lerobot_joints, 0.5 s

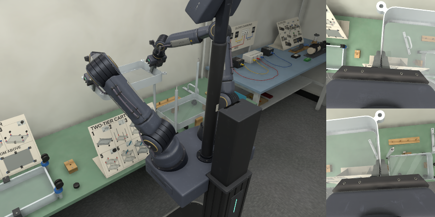R joints -12 26 8 90 139 -49 37, 577 -134 1140, 47 0 -88, 0 -100 0, 3. L joints 17 23 29 90 136 -50 26, 578 239 1140, 47 0 -88, 0 -100 0, 3. Torso joints 585. Base. Camera -593 674 1791, 67 -51 -55, -61 -79 -1
{"right_j1.pos": -12.5, "right_j2.pos": 26.4, "right_j3.pos": 7.8, "right_j4.pos": 89.7, "right_j5.pos": 139.2, "right_j6.pos": -48.8, "right_j7.pos": 37.3, "right_grip.pos": 3, "left_j1.pos": 16.7, "left_j2.pos": 22.9, "left_j3.pos": 28.7, "left_j4.pos": 90.3, "left_j5.pos": 136.2, "left_j6.pos": -49.7, "left_j7.pos": 25.7, "left_grip.pos": 3, "t1.pos": 584.6, "forward.pos": 0.0, "left.pos": 0.0, "turn_left.pos": 0.0}

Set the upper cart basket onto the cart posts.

{"right_j1.pos": -12.2, "right_j2.pos": 26.2, "right_j3.pos": 8.0, "right_j4.pos": 89.7, "right_j5.pos": 139.6, "right_j6.pos": -48.5, "right_j7.pos": 37.0, "right_grip.pos": 0, "left_j1.pos": 16.1, "left_j2.pos": 23.0, "left_j3.pos": 28.4, "left_j4.pos": 90.2, "left_j5.pos": 135.3, "left_j6.pos": -50.2, "left_j7.pos": 26.1, "left_grip.pos": 0, "t1.pos": 584.8, "forward.pos": -22.2, "left.pos": -156.0, "turn_left.pos": 0.0}
